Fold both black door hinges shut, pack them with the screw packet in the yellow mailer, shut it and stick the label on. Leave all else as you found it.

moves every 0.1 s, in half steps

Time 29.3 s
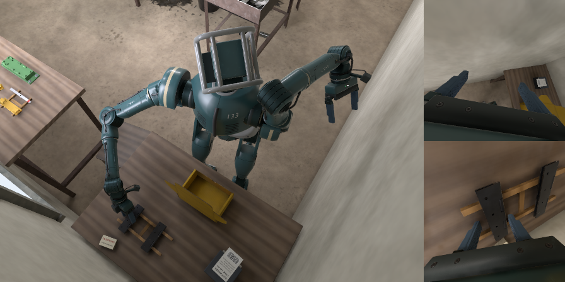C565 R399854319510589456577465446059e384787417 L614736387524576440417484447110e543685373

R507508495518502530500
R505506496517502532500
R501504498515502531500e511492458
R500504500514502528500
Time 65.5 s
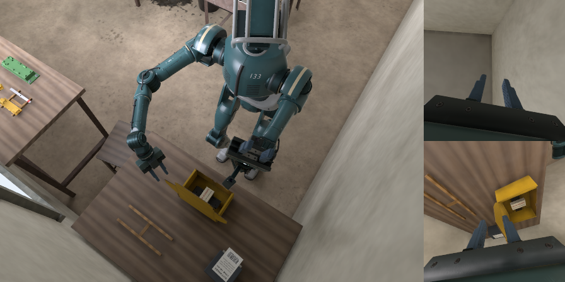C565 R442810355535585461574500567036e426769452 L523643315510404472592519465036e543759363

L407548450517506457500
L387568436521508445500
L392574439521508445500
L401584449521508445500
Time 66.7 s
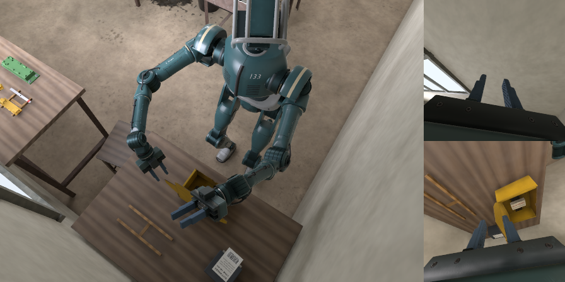C565 R442810355535585461574500567036e426769452 L471705288420471448559445441036e558768357

L477640492522510446500
L492642498524510447500
L504642502524510447500
L512640507524510447500
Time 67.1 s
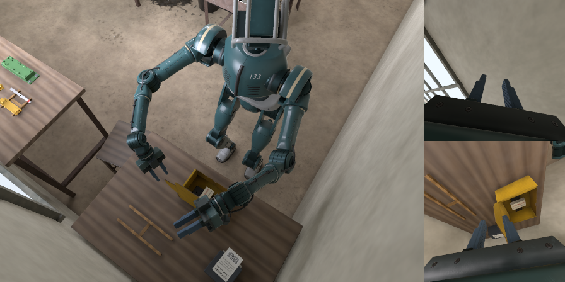C565 R442810355535585461574500567036e426769452 L469735287413513452531438428036e563770356

L519640510526510448500
L532636520527512446500
L548630526529512447500
L559626530529512447500
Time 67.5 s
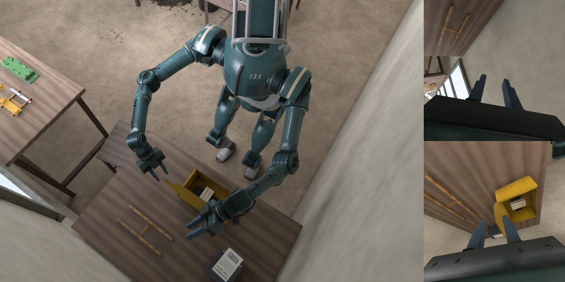C565 R442810355535585461574500567036e426769452 L476764290423553465502447415036e566771355

L564622532529512447500
L572610539530512448500
L581596544531512451500
L591586547531512451500
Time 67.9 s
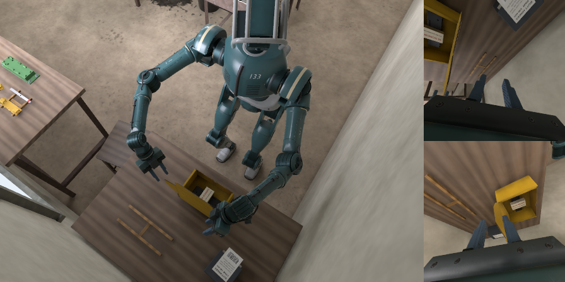C565 R442810355535585461574500567036e426769452 L491788298447583485479470407036e570772355

L592580548531512451500
L582566542527510458500
L563550534523508467500
L535526519513506480500
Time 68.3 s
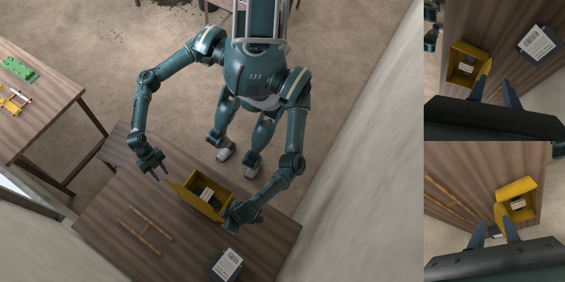C565 R442810355535585461574500567036e426769452 L508802306474596506467497406036e573773354

L511508506
hold
hold
hold
hold
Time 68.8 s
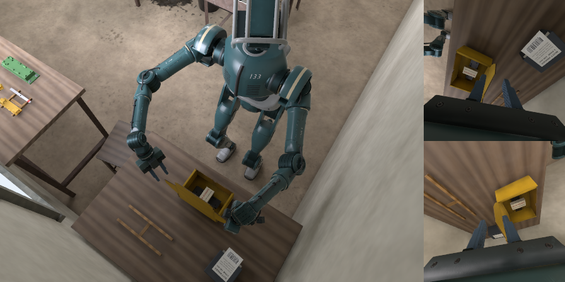C565 R442810355535585461574500567036e426769452 L510803307477597508466500406036e572773354

R507520490 L494524503
R517540482 L488548505
R521552477 L486558504
R518544480499502502489 L489550503500500500489
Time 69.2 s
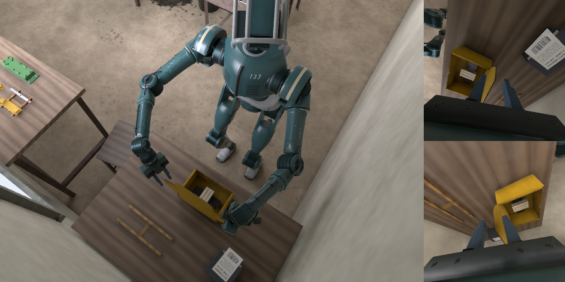C565 R445818352535585461574500567035e428772449 L508812308477597508465500406035e572777355

R515528492 L493530508
R511508501498500499483 L501510510500500500482
R510500507 L505498512
R510498507500500500484 L505500512500500500484
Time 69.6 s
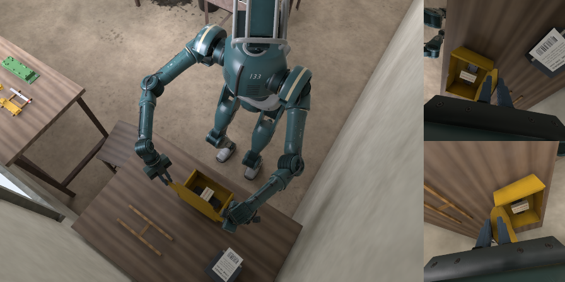C565 R448820352535585460575500567009e429774449 L508815310478597508465500406009e573780356

R506500506
hold
L501500498
R497500501500504500500 L500500500500496500500
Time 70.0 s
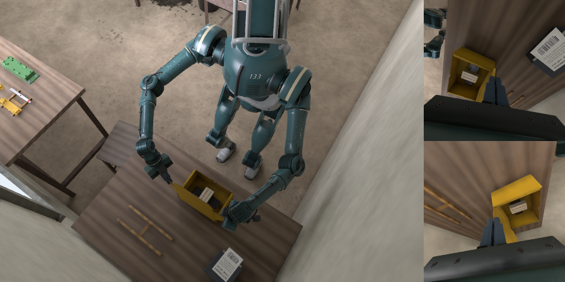C565 R449820352536585461575500567002e429774449 L508815311477597508465500406002e574781356

R503500504499516502500e488492514 L503500506499484502500
R508500507499530502500 L505500512499470502500
R515500510496544503500 L506500519499456502500
R518500512496552503500 L505500521499448502500
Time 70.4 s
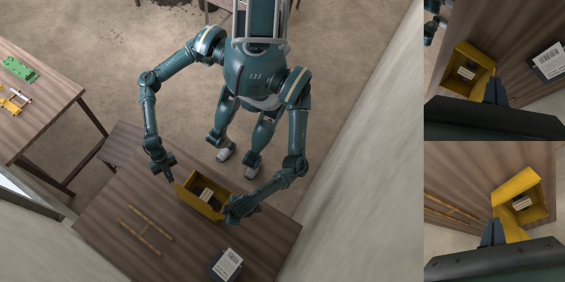C565 R451821354524584452589501546002e425773454 L508815314475597501488498401002e579784357

R523500512497552501500 L504500522501446503500
R524500511497552501500 L502500522502446501500e521518507
R523500508497554501500 L499500522502446501500e517516507
R525500504497554501500 L499500522499446502500e511518508
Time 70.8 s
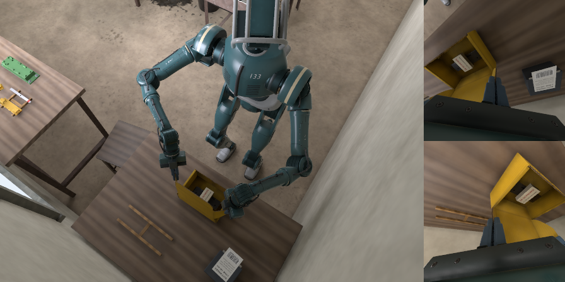C565 R456821356503583445600502509002e424773456 L508815319474596491527498404002e584789359

R524500502496552500500 L498500521499444502500e504518509
R525502500496552500500 L496500520501444503500
R523502499496554500500 L492502519501446503500
R524502497496554498500 L490500518501446503500
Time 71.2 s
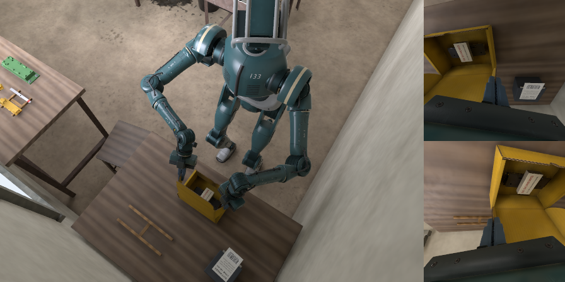C565 R461821356482582446596501471002e428775450 L506816324478595480561498421002e584793361

R523500494496554498500e539504453 L489500517501444503500
R523502492496552500500 L488502514501446503500
R519504494492544502500 L491504513497454505500
R518508501485534506500 L497508514493464510500
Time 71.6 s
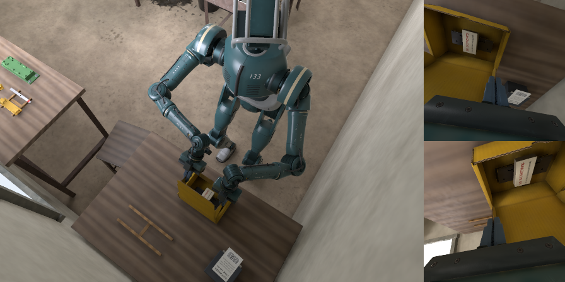C565 R466822355464580451580499440002e437776440 L504816327482594472585500447002e579796363

R514514508477518513500 L507514517483478516500
R511520513472506519500 L516520517474492518500
R509524516470500522500 L517522518469498520500
R507526517469500524500 L518524517469500520500
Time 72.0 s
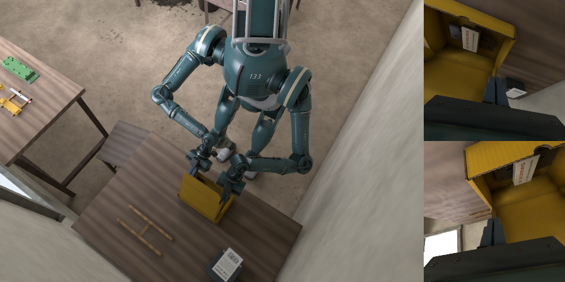C565 R469826357453562438578497437002e439782441 L506821332470583453587503451002e589804368

R507528517470500522500e507528508 L517524516469500520500
R506530515470500522500e512528504 L515526515469500520500
R504530514470500522500e517532502 L514526512469500520500
R504532514470500522500e521536502 L512526511470500518500
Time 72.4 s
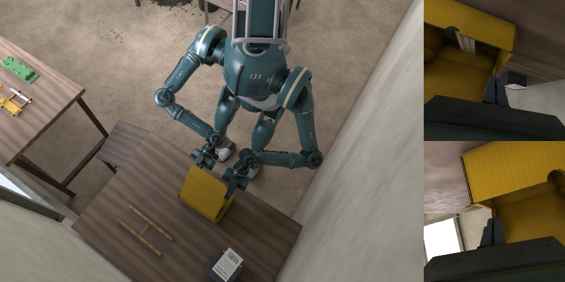C565 R470831360445538425579495439002e441788442 L509827335458564436586505449002e603810376

R503528511472502521500 L511524508473500517500
R502526508477502517500 L508520507476500514500
R500518504487502511500 L505512503
R498510504 L503502499496498503500
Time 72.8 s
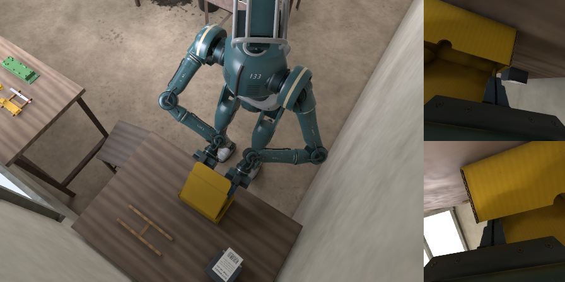C565 R471835361443523421580495440002e444793443 L510831337453551428585505447002e611813383

R498504504499502502500
hold
hold
L501496498500498500516
hold
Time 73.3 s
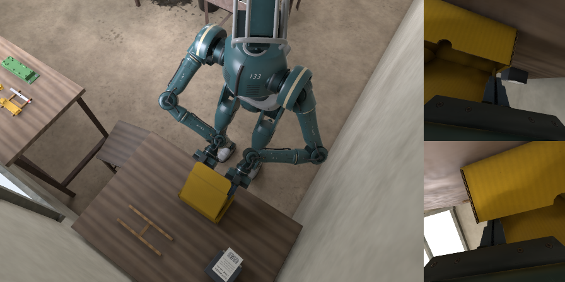C565 R471835361442522421580495440002e445794443 L510830336453550428585505448007e611813383

R499504502
hold
L508498511501502498500
L521490529499502497500e523490499
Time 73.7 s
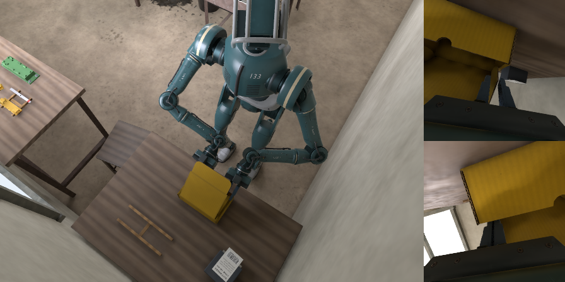C565 R471835361442521421580495440002e445794443 L510830337453551428585505448018e611813383

L541484529
L562484506
L568476480499500493508
L558462461498500483500
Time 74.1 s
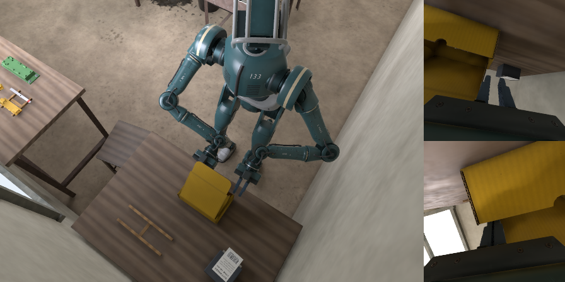C565 R471835361442521421580495440002e445794443 L522826339454551428585503447020e623806383

L536442447498498470514
L514420440499498456500
L496410444503506447506
L485410449511516447500
